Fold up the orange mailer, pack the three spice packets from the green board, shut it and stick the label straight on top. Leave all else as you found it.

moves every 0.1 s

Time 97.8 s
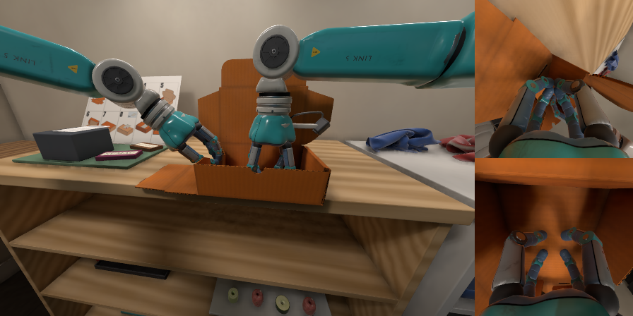C519 R515536324499600501422500437033t500477623i523500623m500524623r477500623e582487293 L488532335568570520502471596004t500509623i509500624m500491623r491500623e389474294

L515497502515493505500
Ri502500502 L511498504515493504500
L508498506515493504500
L508498508515493504500
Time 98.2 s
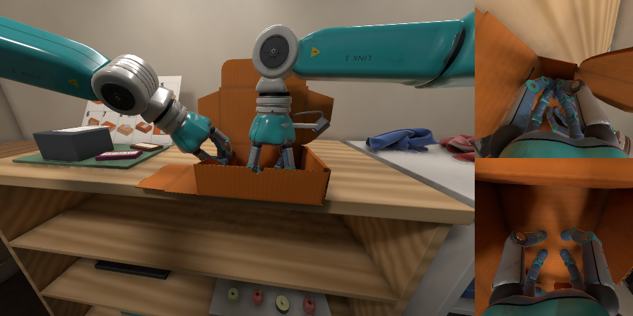C519 R515536324500600501422500437033t500477623i523500623m500524623r477500623e582487293 L493532337561568542496450587004t500508623i509500624m500491623r491500623e393473297

L507498508513494503500t500501500
L504498505507497501500
L499499501500500500500
L495500497491504498500e496483498
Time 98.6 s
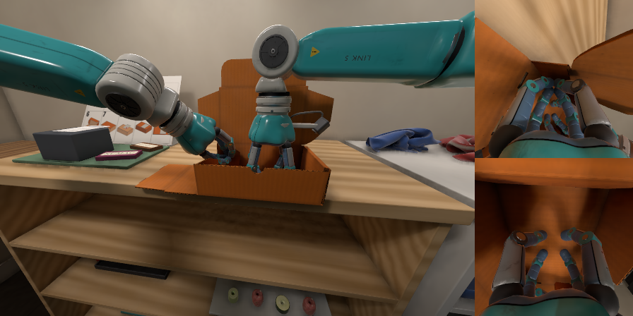C519 R515536324500600501422500437033t500477623i523500623m500524623r477500623e581487293 L494532338559566547495445583004t500509623i509500624m500491623r491500623e395478298

Rm500500501 L492500494485507497500e495468497
Re501505499 L490499494483507496500e498465497
L489499496485506495500e497477497
Rt500501500e501506499 L488499500487505495500e492496495
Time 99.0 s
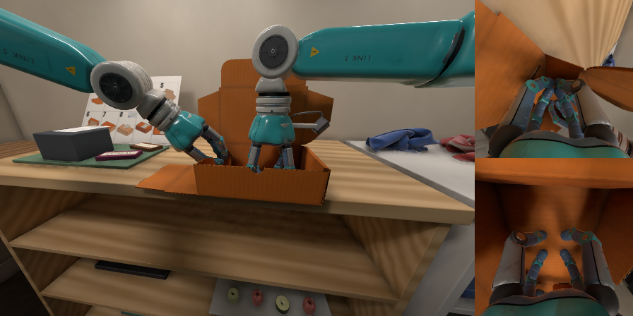C519 R515536324500600501422500437033t500477623i523500623m500523623r476500623e581487293 L489532336567570525500466594004t500509623i509500624m500491623r491500623e393466296

Ri503500501 L488500500488505495500e487517494
L488500499488506495500e485529493
L484501501487507495500e486535492
Rr498500501 L477500506486506495500t500501500i502500499m500498500r498500500e489531492
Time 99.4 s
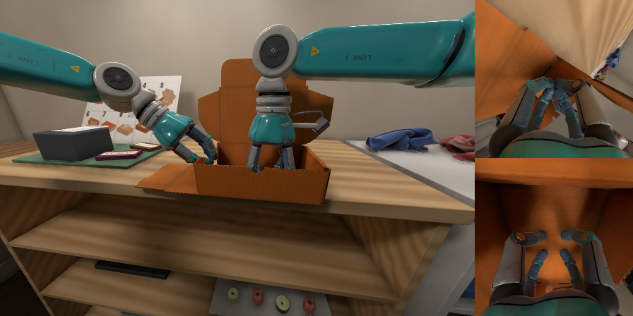C519 R515536324499600501422500437033t500477623i523500623m500523623r476500623e582487293 L483533336573568506507484598005t500509623i509500624m500491623r491500623e387476293

L475498497490499496500t500509500i509500499m500491500r491500500
L477496482495489499500t500505500i505500500m500495500r495500500
L478495472498483500500t500508500i508500500m500492500r492500500
Rt500500499 L477495470499481500500t500510500i511500500m500489500r489500500
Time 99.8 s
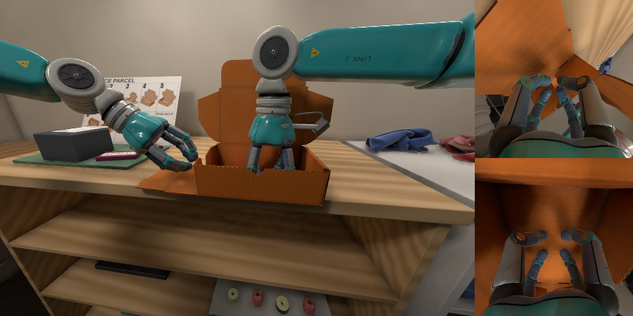C519 R515536324499600501422500437033t500477623i523500623m500523623r476500623e582487293 L472532328573567514489491599020t500517623i516500623m500484623r484500623e377474285

Rm500501500 L477496470499482499500t500502500i503500500m500497500r497500500
Rm500501500 L479498473498483498500t500507500i509500500m500491500r491500500e481483475
Rm500500501 L481502478498484498500t500510500i511500500m500489500r489500500e480503475
Rt500500501m500500501r498500502 L481505481499484498500r490500500e478516473
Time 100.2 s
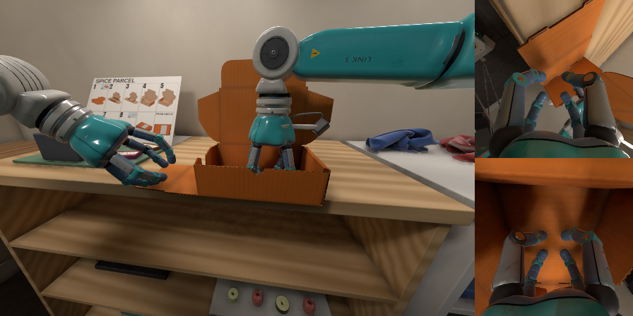C519 R515536324499600501422500437033t500477622i523500623m500523623r476500623e582487293 L463532317568566531464493593041t500528623i527500623m500473623r473500623e368467274

Re501504499 L481507486499483497500t500503500i504500500m500496500r497500500e480523472
Re500503500 L483513495499479496500t500505500i506500500m500494500r494500500e485531477
R501508499499500499500t500503499i495500499m500495498r505500499 L486517502500479495500e491534484
Rt500506498i491500497m500491497r509500497 L492510504501487496500
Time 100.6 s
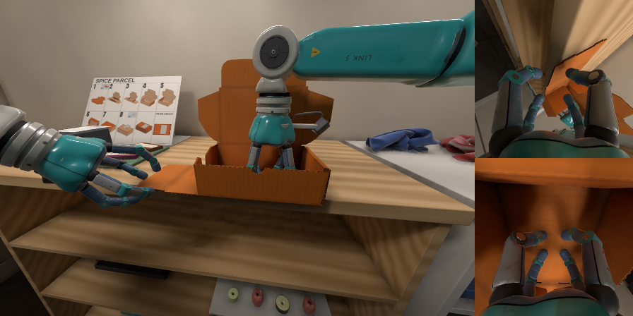C519 R515536324499600501422500437030t500478623i523500623m500521622r477500623e582486293 L456537316561562549439496579053t500533623i533500623m500467623r467500623e361479264

Rt500504499i492500498m500493498r507500498 L498502502500496499500
Rt500501500i496500499m500498500r504500499
Rt500498501i501500501m500502501r499500501
Ri503500501m500503501
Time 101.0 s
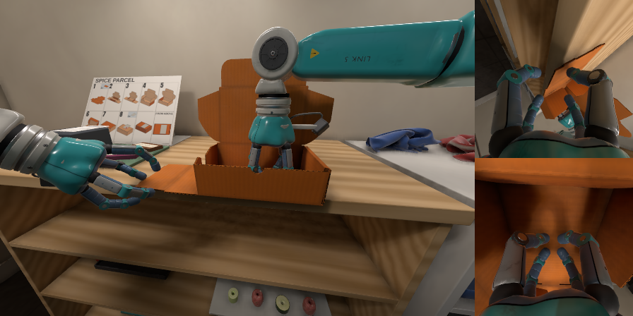C519 R515537325500600501422501437022t500482621i517500621m500517621r483500621e582487293 L456537316560562550438496579055t500534623i534500623m500466623r466500623e361480263

Ri504500501m500504501r497500501
Rt500497502
Ri504500502m500504502r496500502 L500499499
Rt500496502m500504502
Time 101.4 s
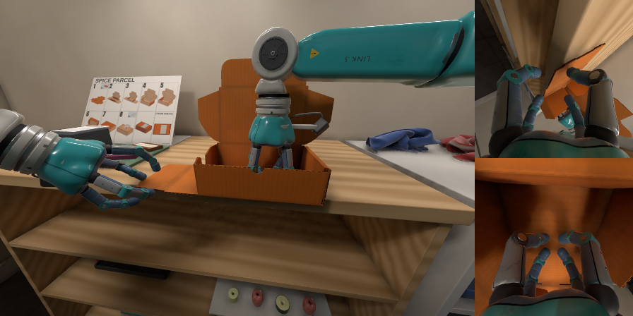C519 R515537325500600501422501437022t500482621i518500621m500517621r482500621e581487293 L456538316560562550438496579055t500534623i534500623m500466623r466500623e361480263

Ri504500502
hold
hold
L504498508
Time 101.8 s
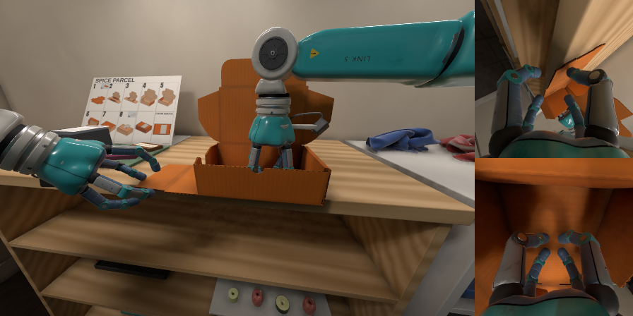C519 R515537325500600501422501437023t500481621i518500621m500518621r482500621e581487293 L456538316560562550438496579055t500534623i534500623m500466623r466500623e361480263

Rr496500502 L509497519
Rm500504502 L508488518499500500500
L502476509498500500500
L501467503496501501500
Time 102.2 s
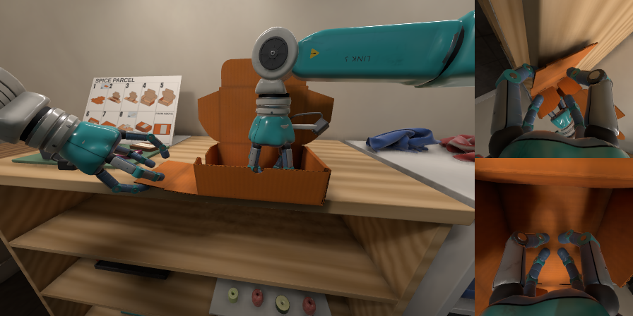C519 R515537325500600501422501437023t500481621i518500621m500518621r482500621e582487293 L459531322560564548439498579055t500534623i536500623m500466623r466500623e363478268

Re501503499 L505462504494502502500e506465507
L513460505492503502500i497500500
L521457506492503501500
L530460503494503497500i496500500
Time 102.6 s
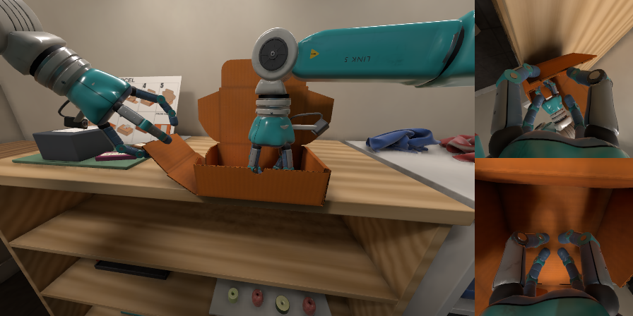C519 R515537325500600501422501437023t500481621i518500621m500518621r482500621e582486293 L466514324561569539442506581055t500534623i537500624m500466623r466500623e368465273

L536465500496503491500
L537475499493507483500i496500499
L538484501488511476500i496500499e509524515
L530493505485511477500e510539515
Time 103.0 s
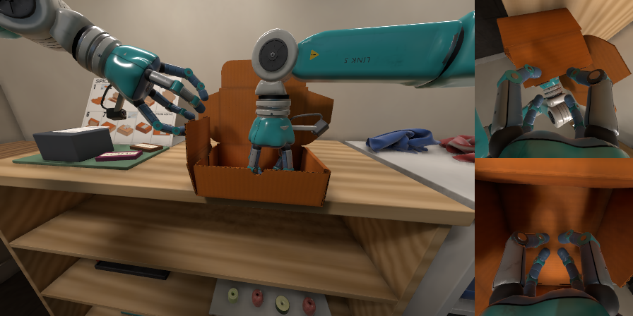C519 R515537324500600501422500437023t500481621i518500621m500518621r482500621e582487293 L482506324581554522457531585055t500534623i534500623m500465623r466500623e373469281

L518499507484510483500
L512502506484510487500
L511502505484511488500
L512504505485510490500
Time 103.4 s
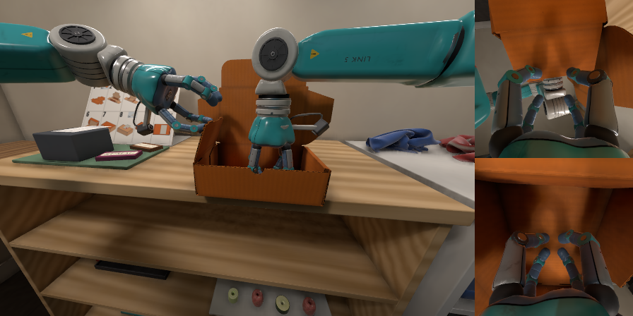C519 R515537324500600501422501437023t500481621i518500621m500518621r482500621e582486293 L488506327592539497478558578055t500534623i533500623m500465623r466500623e379486286

L511506505487509491500i500500501
L505508504491506494500
L495512502496503497500i501500501
L489515501
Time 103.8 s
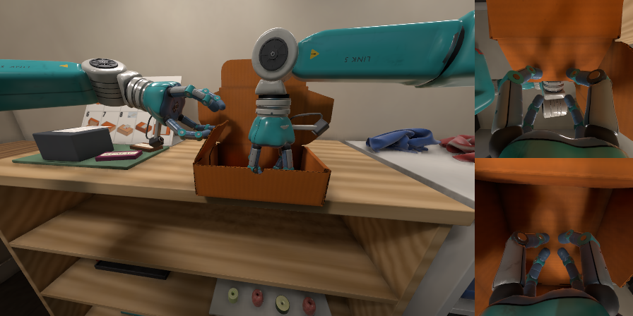C519 R515537324500600501422500437023t500481621i518500621m500518621r482500621e582486293 L488511328594531486489568573054t500533623i532500623m500465623r466500623e385496288

L488518501i503500500
L489518501500500502500
L490519501500500504500t500502500i504500500
L496518500501500511500
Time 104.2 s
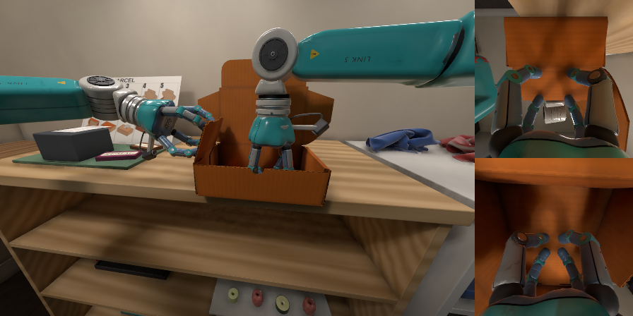C519 R515537324500600501422500437023t500481621i518500621m500518621r482500621e582486293 L483519329592535486486567573056t500534623i534500623m500465623r465500623e383498285

L503515500503500519500t500501500i502500500
L507511499504500526500i500500501
L508508498504499529500i499500500r501500500
L508507498504499529500i499500500
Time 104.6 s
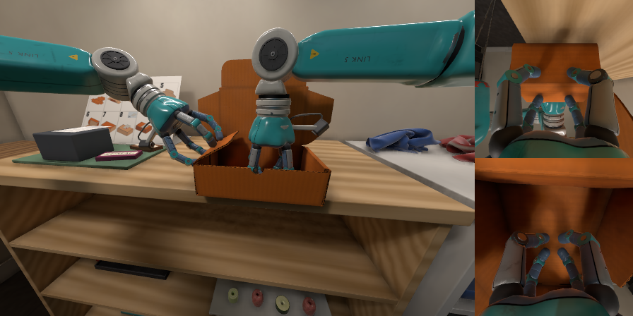C519 R515537324500600501422500437023t500481621i518500621m500518621r482500621e582486293 L485524328573568489462553576057t500535623i535500623m500465623r464500623e386485292

L507506499504500528500r502500500
L505504499503500520500r502500500
L502501500502500509500m500501501r502500500
hold
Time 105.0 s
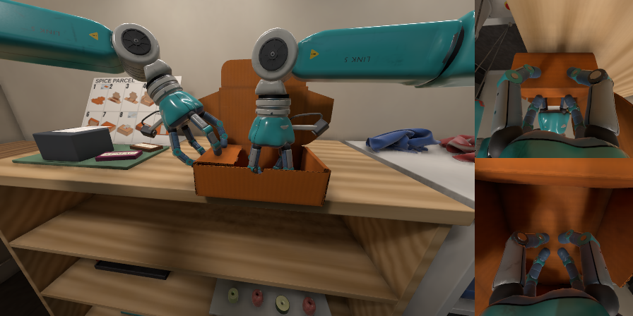C519 R515537325500600501422501437023t500481621i518500621m500518621r482500621e581486293 L486526328555583492452539578057t500535623i535500623m500465623r465500623e394474297

hold
hold
Lm500502500
R501504497 Lr501500500
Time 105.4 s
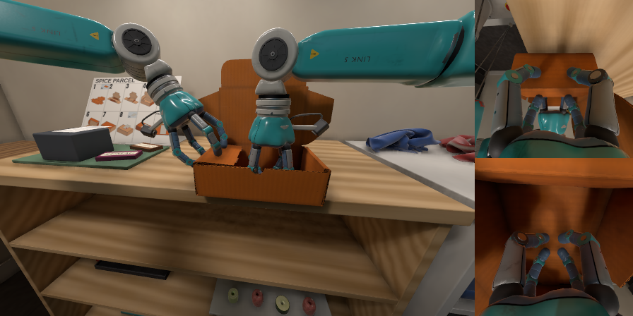C519 R515537324500600501422500437023t500481621i518500621m500518621r482500621e582486293 L486526328555583492452539578057t500535623i535500623m500465623r466500623e394474297

R504490500499502500500
R506472503499503501500
R501467503501503508500t500498501i503500501m500504501r497500501
R495477500502501517500
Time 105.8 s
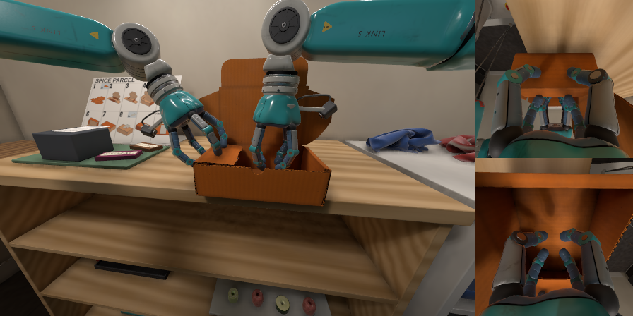C519 R516527325492600501421494440031t500478623i522500623m500522623r478500623e584483293 L486526328555583492452539578057t500535623i535500623m500465623r466500623e394474297

R493486499503500521500m500502500r498500500
R491486500503500522500e523518491 Lm500503500
R489486500503500522500 L500499499
R488488500503500521500
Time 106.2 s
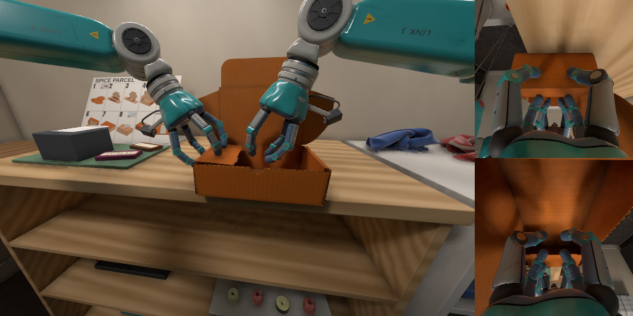C519 R511522325460591506426471439033t500477623i523500623m500523623r477500623e594489289 L486526328555583492452539578056t500535623i535500623m500465624r466500623e394474297

R479492501502500516500
R470498503501500511500 Lm500503499r499500500
R476506503501500506500 Lr499500500
R491511501 L499499499
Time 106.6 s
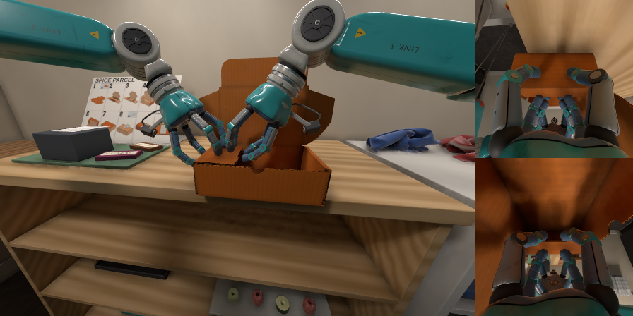C519 R501522327447585507431462438033t500477623i523500623m500523623r477500623e592495289 L486526328555583492452539578056t500535623i535500623m500465623r466500623e395474297

R499509499 L495494500
R500503499 L490489501500500499500t500497500i497500500m500505500r503500500
L490490500499500491500t500489500i488500500m500510500r512500500
L492496500497500482500t500488500i488500500m500511500r512500500
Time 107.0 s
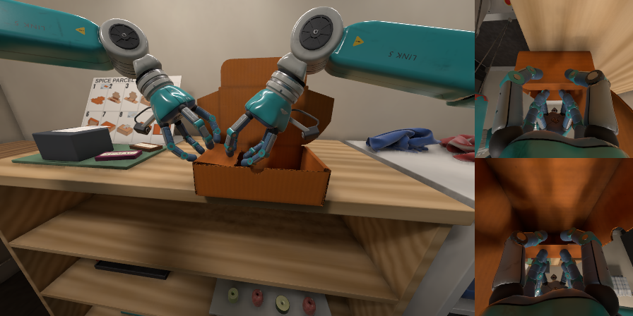C519 R501524327447584507431462438033t500477623i523500623m500523623r476500623e591496288 L483523328562578491455544578042t500528623i529500623m500473623r472500623e390474295

L493500500496500478500t500489500i489500500m500507500r511500500
L494500501497500477500t500492497i488500496m500512496r512500496
L494500500497500477500t500498500i497500500m500502500r503500500
L494500500497500479500t500493497i489500495m500511496r511500495
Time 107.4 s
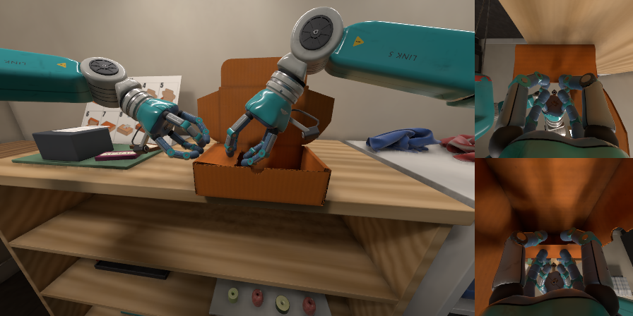C519 R501524327447585507431462438033t500477623i523500623m500523623r476500623e592496288 L480523329584553487473561575025t500520622i518500622m500481622r482500622e383488288

Rr501500500 L496500501498500486500t500484492i477500487m500522488r523500487
Lt500500501i499500500m500501500r501500500
R500499499r501500501 L504499498t500507504i510500505m500491505r490500505
L506500497
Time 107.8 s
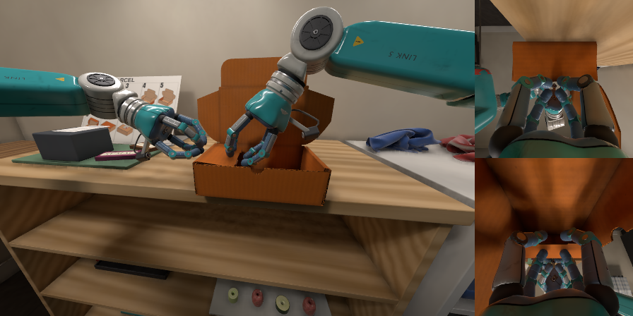C519 R501524327447585507431462438033t500477623i523500623m500523623r477500623e592496288 L481523329588545487478564574019t500518622i515500621m500485621r485500621e382494286

L505500498m500493503
Rr501500500
hold
hold
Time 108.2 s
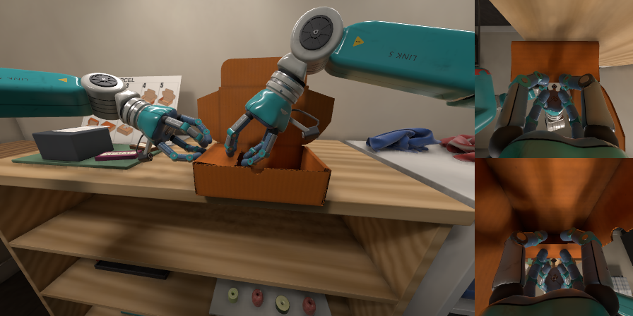C519 R501524327447585507431462438033t500477623i523500623m500523623r477500624e592496288 L482524329588545487478564574026t500520623i519500623m500480623r481500623e382494287

R499505499 L500499499
R497511499500500499500r501500499 L501499499
R495514499499500496500
R494514500499500493500
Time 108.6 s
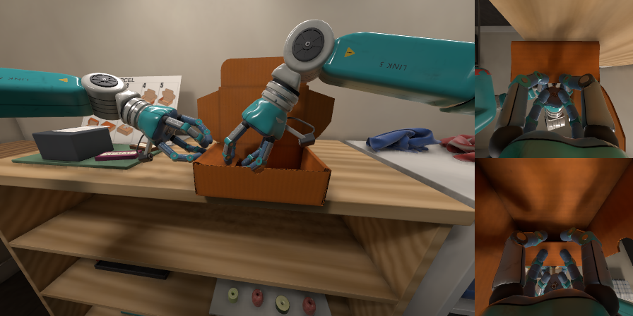C519 R500529327450587507430465438033t500477623i523500623m500523623r477500623e590497288 L482524329588545487478564574026t500520623i519500623m500480623r481500623e382494287

R493514500499500492500
R491514501499500492500
R489511501499500494500 L501499499
R488505501
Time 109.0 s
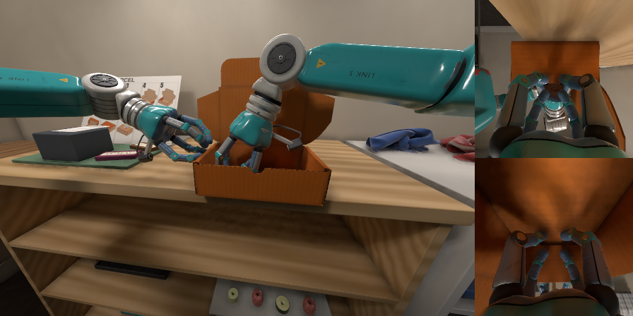C519 R496534327459591505427471439032t500478623i523500623m500523623r478500622e583496290 L482524328588546487478564574026t500520623i519500623m500480623r481500623e383494287

R489501500501500503500m500501501r499500501 Li501500501
R490500500501500507500r498500501
R491500500501500509500t500498501 L502499499
R491500500501500509500r496500501
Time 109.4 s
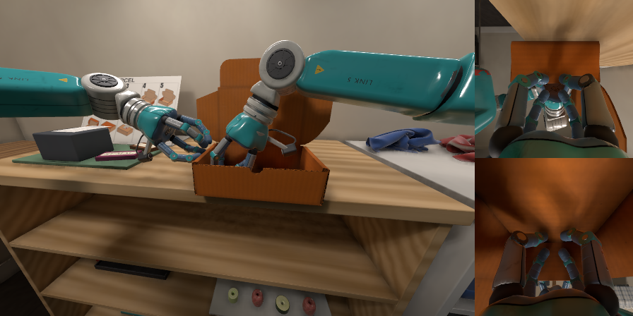C519 R493534328451587507429465438027t500479622i522500623m500519622r481500622e582498290 L482524329588546487478563574026t500520623i519500623m500480623r481500623e382494287

R492499500501500507500t500497501m500505502
R493498500t500496501i501500500r493500502
Ri502500501m500508503r492500503
Rt500496502m500509503r491500503
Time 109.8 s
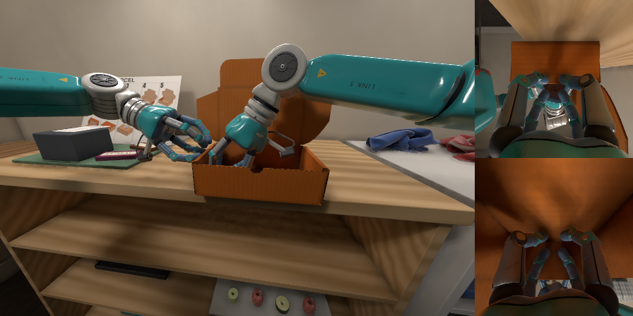C519 R492534328448585507431463438027t500478622i523500623m500519622r481500622e583500289 L482524329588546487478564574026t500520623i519500623m500480623r481500623e382494287

Rt500496502 Li502500502
Rm500510503r490500503
Rt500495502m500511503r489500503
Rm500511503r489500503
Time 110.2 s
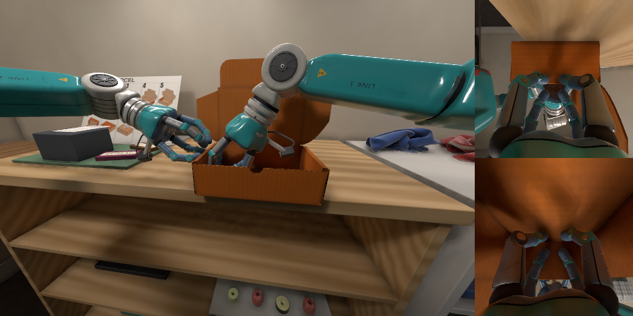C519 R492534328448585507431463438029t500478623i523500623m500520622r480500622e583500289 L482524329588546487478563574026t500520623i519500623m500480623r481500623e382494287

Ri502500500m500512503r488500503
Rt500495502m500512503
R496499499r488500503 L505503498
R495498500t500494502i501500500m500512503 L505508498
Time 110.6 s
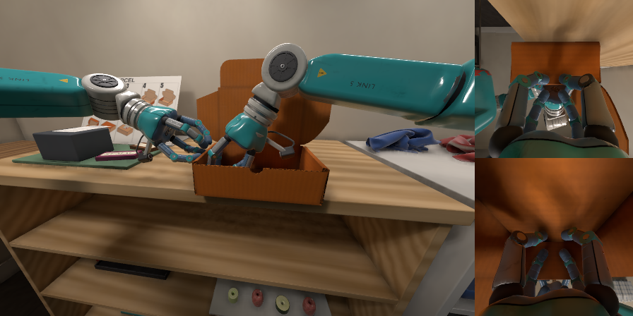C519 R492534328448585507430463438032t500477623i524500623m500523623r477500623e583500289 L482525329588546487478563574026t500520623i518500622m500480623r481500623e383494287

R495499500i499500500r489500503 L505511499i503500502
L505512499i505500503
R496500499 L505512498
R497501499 L505515498i507500504
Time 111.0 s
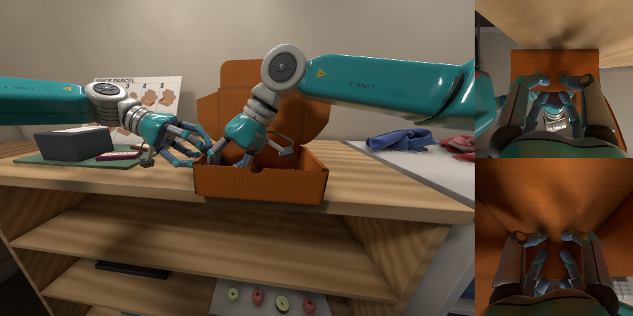C519 R492534328448585508430463438034t500477623i523500623m500524624r476500624e583500290 L482527329588545487479563575028t500520623i517500622m500478623r479500623e383496287

R498502499t500495501 L505515498
R498503499m500509502r492500502 L504514498i508500504m500503500
R500503499 L504509498i509500504
R502501499 L503503498m500504500r502500501
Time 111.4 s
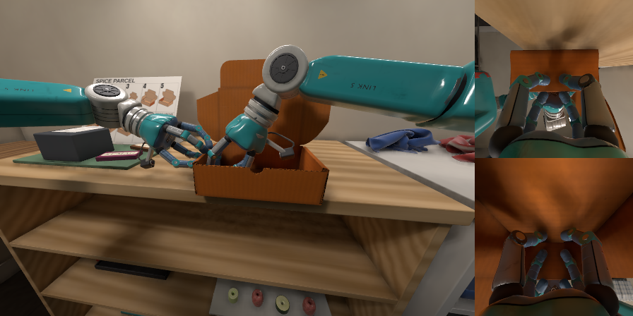C519 R492534328447585508431463438035t500477622i523500623m500525624r474500624e583500289 L482527329589544487479563574029t500520623i518500622m500478623r479500623e383497287

R506498499499500498500r493500502 L502496498i510500504m500505500r503500501
R510494498499500496500t500494502m500506501r495500501 L499490498
R508493498m500499499r502500499 L499490499r502500500
R503495498t500498501m500496499r505500498 L499493499i498500499m500500499r500500499
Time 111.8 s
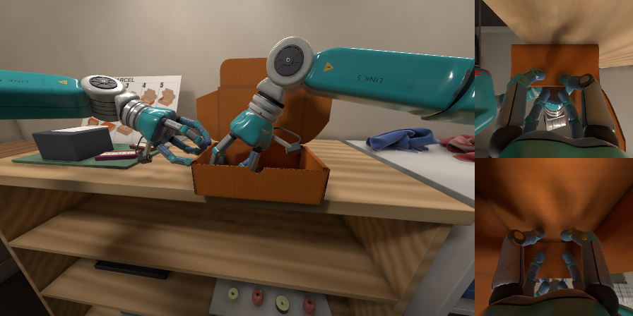C519 R495533327450586507430465438044t500472624i523500623m500529624r471500625e585499289 L481524329588545487478564574024t500520623i527500626m500482623r481500624e382494286

Rt500503499m500495498r506500498 Li495500498m500499500
Rt500505499m500495499r505500499 Li494500498m500498500
Rm500496499 Li494500498r499500500
R500499500m500497500 Li495500498
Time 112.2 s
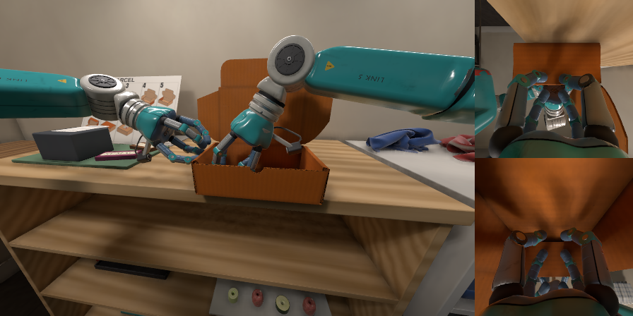C519 R495532327450586507430465438034t500476623i523500623m500524623r477500623e585498289 L481524329588546487478564574026t500520623i522500624m500481623r480500623e382494286

Li495500498
hold
R500498499t500497500i503500500m500503500r496500500 Lt500503500i501500499m500496500r496500500
R507489498t500493500i507500500m500507500r492500500 L501498500501500505500t500510500i510500499m500490500r490500500
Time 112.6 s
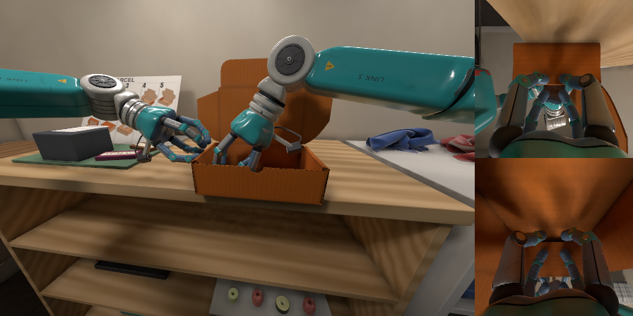C519 R496532327450586507430464438035t500475623i524500623m500524623r476500623e585498289 L481524329588546487478563574030t500522623i520500622m500479623r479500623e382494286

R515479497t500494500r491500500 L502498501502499510500i512500499
R526476497500500503500r491500500 L502497501502499513500i509500500
R536478498501500506500r497500500 L502497501502500513500i506500501
R544479498501500508500r501500500 L503497501502500513500
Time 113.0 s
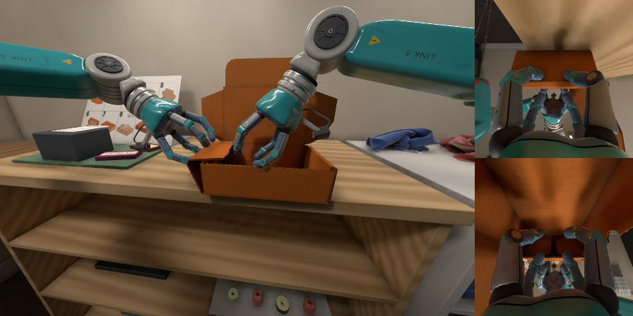C519 R508522327445583508432461438046t500470623i530500623m500529623r468500623e596496287 L482524330577562489466556576046t500530623i531500622m500471623r471500623e384486290

R548479496501500510500 L503498501502500513500i500500501
R549481494501499510500 L502500500501500508500
R550484493501499510500 L502503499
R547491492501500509500 L501503499500500501500
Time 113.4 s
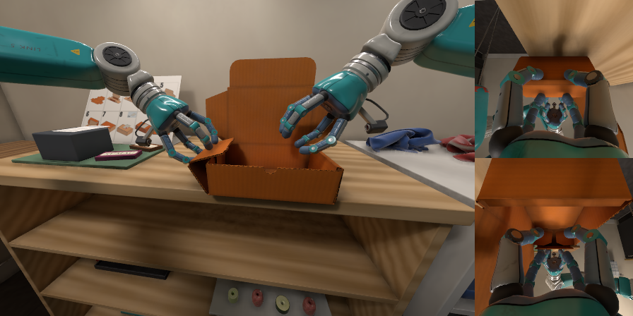C519 R530515325433574509439452437046t500470623i530500623m500530623r470500623e615498275 L483525330571570490461552576046t500530623i530500623m500470623r470500623e387481292

R543498492501500508500
R526508495501500505500
R508516498
R498518499
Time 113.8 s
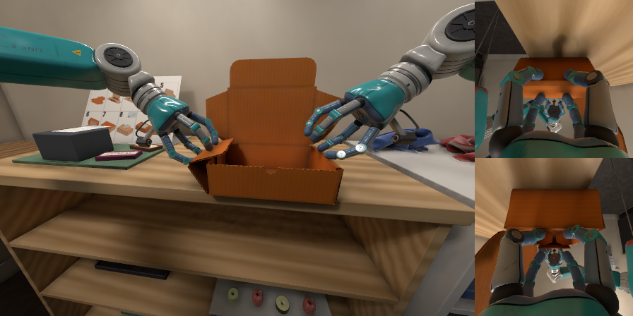C519 R539517324428569511442450436042t500474622i527500622m500530623r470500623e624501266 L483526330571570490460551576046t500530623i530500623m500470623r470500623e387481293

R496522498 L501499499
R492522499t500494502i505500502 L505499500
R489520500t500491503i508500504 L507499500
R489517499t500487505i513500506 L505499501
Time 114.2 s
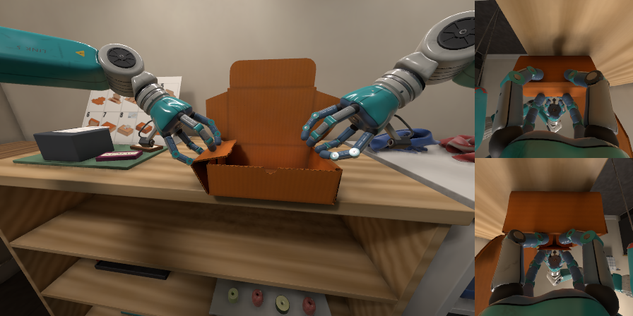C519 R538519324429569511441451436036t500480619i519500619m500530623r470500623e623502267 L484526330571570490460551576047t500530623i530500623m500470623r470500623e388481294

R492516499498499500500t500484506i516500506
Rt500481506i519500506
Rt500479507i521500506
Rt500477507i523500507
Rt500475507i525500507
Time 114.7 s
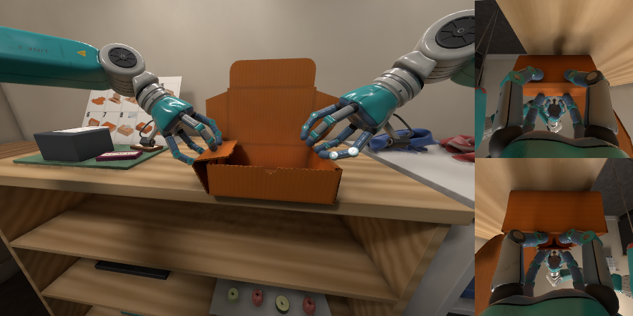C519 R537519324429569511442451435039t500477621i520500620m500530623r470500623e623502267 L485526330571570490460551576047t500530623i530500623m500470623r470500623e389481294

Rt500476505i527500506
Rt500475505i528500505 L501499502
Rt500475504i530500505 Lt500499500
Rt500474504i531500504
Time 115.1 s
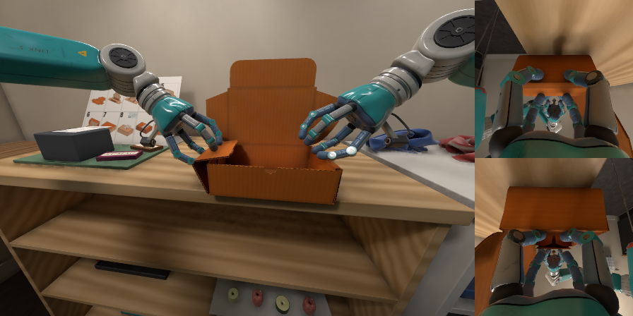C519 R537519324429569511442451435042t500474623i522500622m500530623r470500623e623502268 L485526330571570490461551576046t500530623i530500623m500470623r470500623e389481294

Rt500474503i532500503
Rt500474503i533500503 L500499501
R495519502t500473502i534500503 L497499505
R490519510i535500502 L492499512
R485520517i534500501 L487499518
